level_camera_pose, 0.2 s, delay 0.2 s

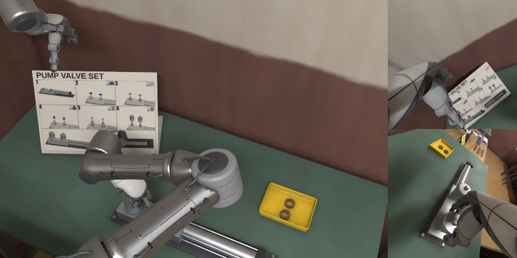R -197 1112 678, -26 96 14, 84 29 -46, 59, tips 13 13 134, 26 88 135, 6 89 135, -11 44 71. L -357 747 906, 0 100 0, -14 0 -99, 104, tips 9 10 133, 25 -112 135, 6 -113 135, -11 -113 131. Camera 1227, -1 76 65, 100 1 0
R451778420474596514584529454059t500500500i500500500m500500500r500500500 L411687476500600500486500401104t500500500i500500500m500500500r500500500

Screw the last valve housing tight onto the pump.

R451778419474596514584529454036t502524497i499486499m500487498r500500498
